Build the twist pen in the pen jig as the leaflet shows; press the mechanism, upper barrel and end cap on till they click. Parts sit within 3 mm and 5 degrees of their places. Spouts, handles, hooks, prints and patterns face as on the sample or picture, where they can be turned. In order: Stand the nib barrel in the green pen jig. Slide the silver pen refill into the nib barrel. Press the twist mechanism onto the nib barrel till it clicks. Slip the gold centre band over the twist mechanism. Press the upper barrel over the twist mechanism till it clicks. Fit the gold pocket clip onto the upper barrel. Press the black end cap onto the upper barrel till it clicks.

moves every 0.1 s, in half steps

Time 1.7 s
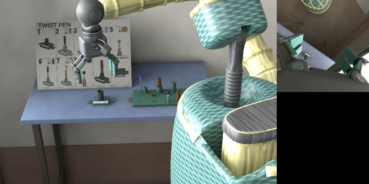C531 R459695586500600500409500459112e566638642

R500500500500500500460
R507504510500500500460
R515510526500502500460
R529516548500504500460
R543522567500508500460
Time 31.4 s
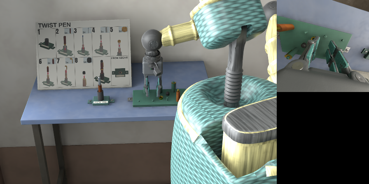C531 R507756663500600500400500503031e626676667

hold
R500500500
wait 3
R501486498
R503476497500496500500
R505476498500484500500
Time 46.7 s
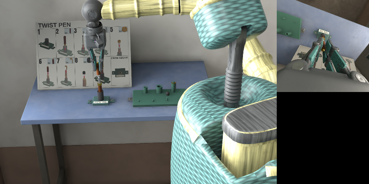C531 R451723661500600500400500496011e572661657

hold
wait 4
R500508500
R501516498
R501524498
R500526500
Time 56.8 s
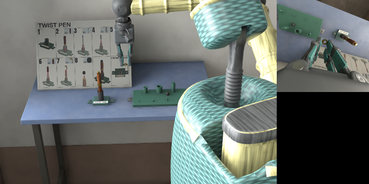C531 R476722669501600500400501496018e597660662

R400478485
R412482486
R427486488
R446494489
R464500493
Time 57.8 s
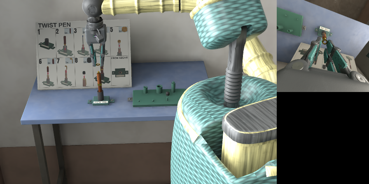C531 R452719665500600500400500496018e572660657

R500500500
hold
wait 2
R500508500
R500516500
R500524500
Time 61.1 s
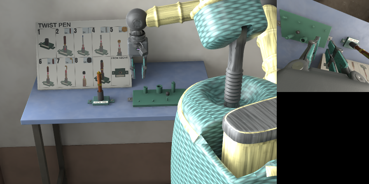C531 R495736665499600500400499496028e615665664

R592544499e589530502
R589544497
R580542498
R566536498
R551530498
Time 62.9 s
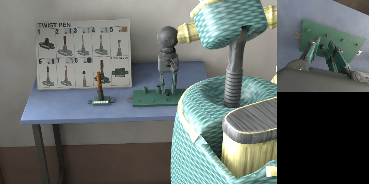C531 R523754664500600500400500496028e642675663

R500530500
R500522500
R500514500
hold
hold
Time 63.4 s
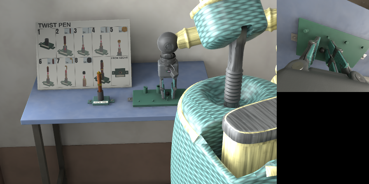C531 R523760664500600500400500496028e641677664

R498498499500500500472
hold
hold
hold
hold
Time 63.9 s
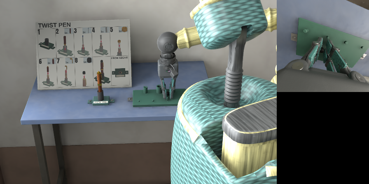C531 R522759664500600500400500496014e641677664

hold
R500480500
R498458499
R486444496
R469442495e474476500
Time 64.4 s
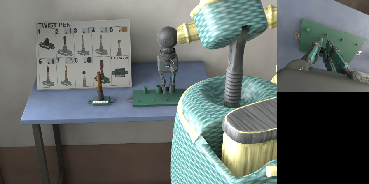C531 R522752664500600500400500496014e641673663

R441442496e446474505
R418444493e421470507
R402448490e405472507
R397454490502500501500
R397458490
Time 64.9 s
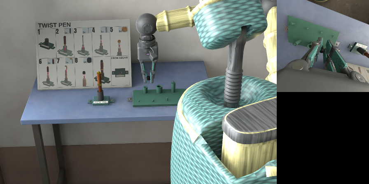C531 R500738662500600500400500496014e620666664

R397458490
R396462489
R395462491
R397464490
R399464491
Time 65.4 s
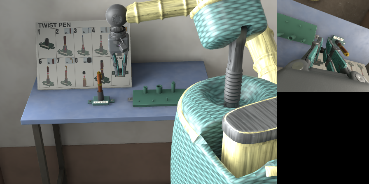C531 R471727660500600500400500496014e592660661

R410470491
R424476493
R443484495
R460490496
R479502497
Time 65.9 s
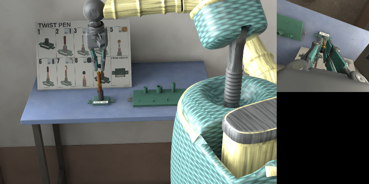C531 R453721658500600500400500496014e573659657

R494510499
R499508502
hold
hold
hold
hold
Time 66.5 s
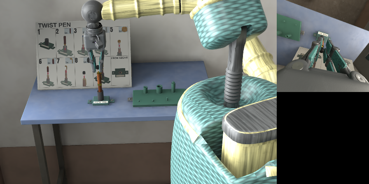C531 R451722658500600500400500496014e572660657

hold
hold
R502506501
R502512501
R500516500
R498516499
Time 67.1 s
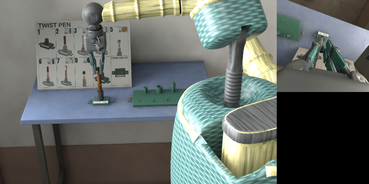C531 R452725658500600500400500496014e573661657

R499514497
R501510498
hold
hold
hold
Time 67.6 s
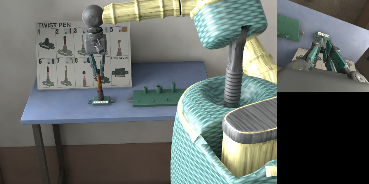C531 R452727658500600500400500496014e573662658

R500500500500500500510
R500500500500500500508
hold
hold
hold
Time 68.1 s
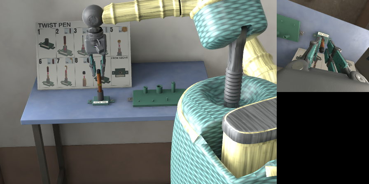C531 R452727658500600500400500496022e573662658

R500492500
R501482498
R499480497
R501486498
R500494500
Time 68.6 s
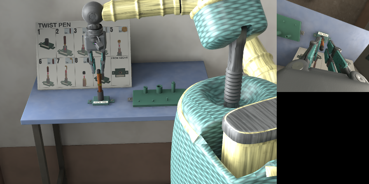C531 R452724658500600500400500496023e573660657

hold
hold
R500500500500500500478
hold
hold
hold
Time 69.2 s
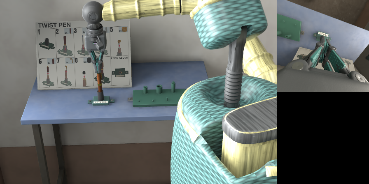C531 R452723658500600500400500496000e573660657

hold
R500508500
R500518500
R498528499
R499536497
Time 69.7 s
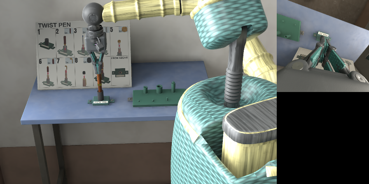C531 R452725658499600501400499496000e573661657

R498544499
R497548501
R499550502
hold
hold
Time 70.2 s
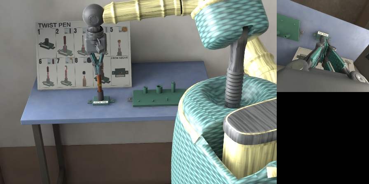C531 R452725657498600503400499496000e573661657

hold
R498536504
R498524504
R499510502
R500500500
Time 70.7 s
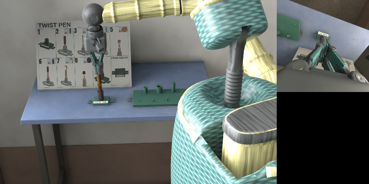C531 R452725658500600501400500496000e573661657

R500494500
R500490500
hold
R498496499500500500525
hold
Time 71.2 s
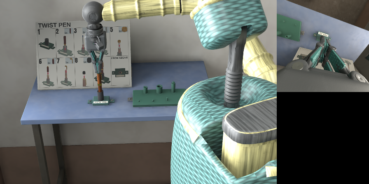C531 R452724658500600500400500496001e573661657

R500502500
hold
hold
R500508500
R501516498
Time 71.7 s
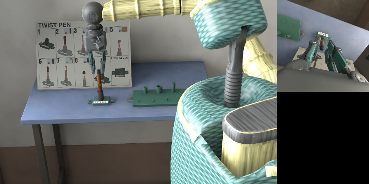C531 R452724658500600500400500496025e573661657

R500518500
R498512499
hold
hold
R500500500500500500475
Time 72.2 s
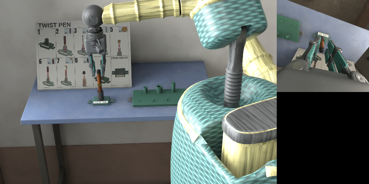C531 R452727658500600500400500496025e573662658

hold
hold
hold
hold
R500492500
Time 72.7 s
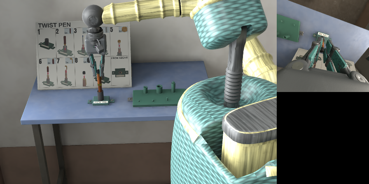C531 R452727658500600500400500496014e573662658

R500488500
R501490498
R501496498
R500498500
hold
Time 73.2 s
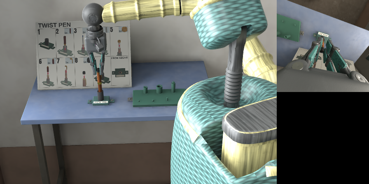C531 R452725658500600500400500496014e573661657

hold
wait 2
R500506500
R500512500
R500510500
R501504498500500500531
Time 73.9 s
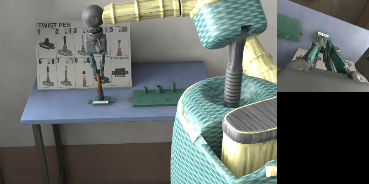C531 R452727658500600500400500496014e573662658

R501500498
hold
hold
R498496499
R498478499
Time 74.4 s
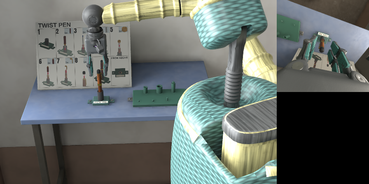C531 R452726658500600500400500496046e573662658

R499458502
R501442512
R503436523
R503444532
R504456535
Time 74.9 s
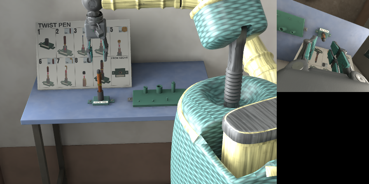C531 R452712663500600500400500496046e573657656

R501470527
R502482516
R499494506
hold
R500500500
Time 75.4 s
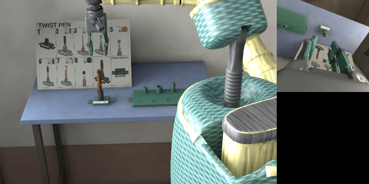C531 R452708666500600500400500496046e573656655

hold
hold
hold
hold
hold
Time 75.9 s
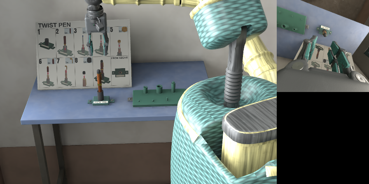C531 R452708667500600500400500496046e573656655

done
